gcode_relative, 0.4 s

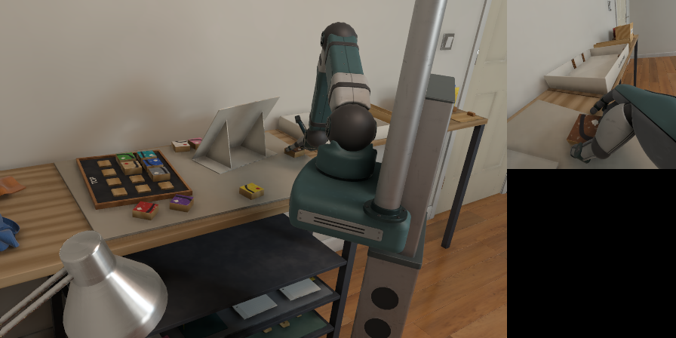R 323 -575 37, 73 -32 -61, -46 -89 -9, 43, tips 15 7 124, 15 86 126, 6 44 74. Base. Camera -82 1109 708, 29 -86 -41, -93 -35 8

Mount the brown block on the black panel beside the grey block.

G91 G1 X0.3 Y0.0 Z-7.3 A0.0 B0.1 C-0.2 S33.5
M100 (thumb) 0.0 2.6 0.0
M100 (index) 0.0 -4.8 0.0
